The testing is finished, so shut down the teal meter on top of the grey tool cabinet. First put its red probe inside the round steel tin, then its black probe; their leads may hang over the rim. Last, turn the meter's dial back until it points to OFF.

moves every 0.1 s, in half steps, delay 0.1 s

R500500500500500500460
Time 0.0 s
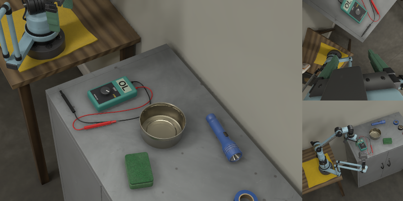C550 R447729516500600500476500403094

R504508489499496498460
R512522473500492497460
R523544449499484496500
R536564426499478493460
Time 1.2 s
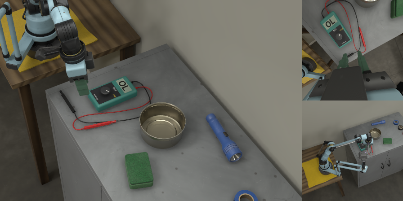C550 R465764477514599503517501401032

R538578447501478492500
R527556466499488496500
R518532484
hold
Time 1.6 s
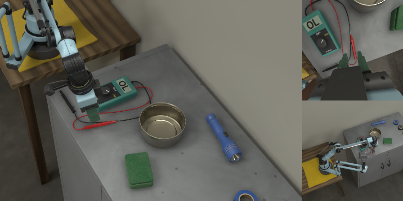C550 R471778467518598506530500405032

R503504498500500500500
hold
hold
hold
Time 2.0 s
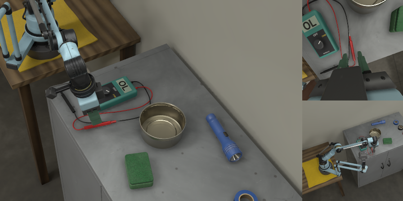C550 R472779466518598506530500405032

hold
R501510502500500500486
R504520502
R507526502
R507526502
R507526502
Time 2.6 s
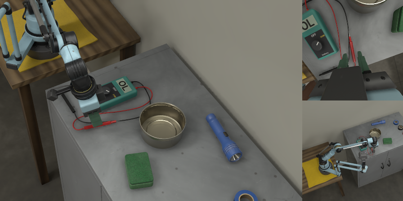C550 R473782467518598506530500405032

R507526502
R507524502
R507522502
R504516502
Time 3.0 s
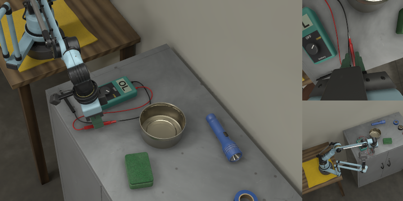C550 R474786467518598506530500405018

R503508500500500500490
R499502498
R496500498
hold
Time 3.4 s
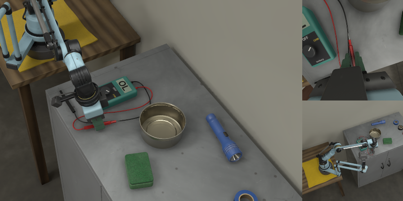C550 R475789467518598506530500405018

hold
hold
hold
R500500500500500500497
hold
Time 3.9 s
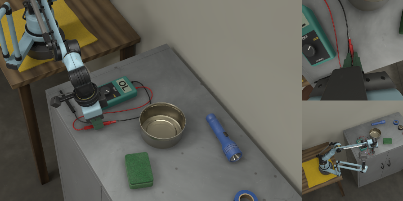C550 R474789467518598506530500405009

hold
R497476500
R496448498496496501500
R499414496481488508500
R511400494461478513500
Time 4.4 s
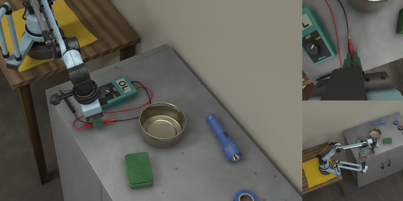C550 R474786467518598506530500405009

R546404487444470516500
R587424477434466514500
R622456470435470508500
R638482468441476503500
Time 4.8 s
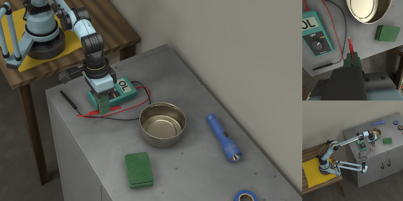C550 R481767464511597477547475416009

R640498468452482500500
R633502471462486497500
R602502478478492497500
R570504485
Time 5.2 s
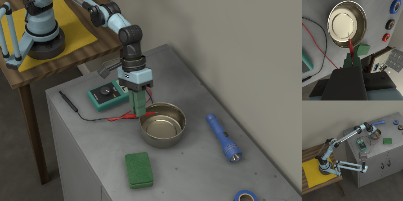C550 R506765459514585449558451435009

R535504493
R515502496
hold
R502500499499500498500
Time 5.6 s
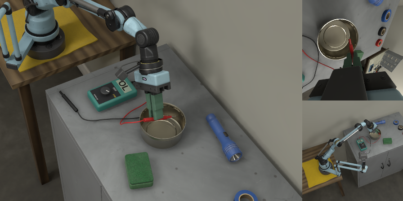C550 R515765457515582445559448438009

hold
hold
hold
R508520504502500503500
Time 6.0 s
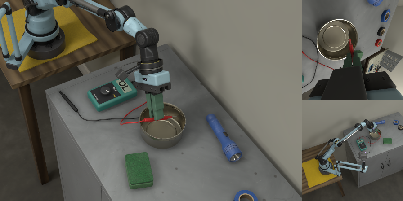C550 R516765457516582445559447438009

R516540508507500505500
R521558511508500507500
R519560511509500505500
R513558507508500504500
